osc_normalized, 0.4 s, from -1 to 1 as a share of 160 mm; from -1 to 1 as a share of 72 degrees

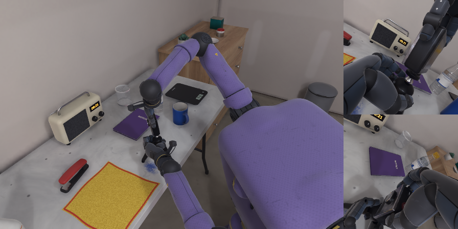R 468 -382 199, -14 13 -98, -4 -99 -13, 52, tips 16 8 106, 26 75 107, 7 75 107. L 454 -365 101, -45 -84 -30, -88 47 1, 35, tips 17 -17 105, 26 -68 106, 7 -68 106. Camera 591 376 812, -21 -77 -61, -97 26 0

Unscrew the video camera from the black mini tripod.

[-0.009, 0.020, 0.002, 0.078, -0.079, 0.594, 0.11, 0.000, 0.000, 0.000, 0.000, 0.000, 0.000, 0.000, 0.000, 0.000, 0.000, 0.000, 0.000, 0.000, 0.000, 0.000, 0.50, 0.000, 0.000, 0.000, 0.000, 0.000, 0.000, 0.000, 0.000, 0.000]
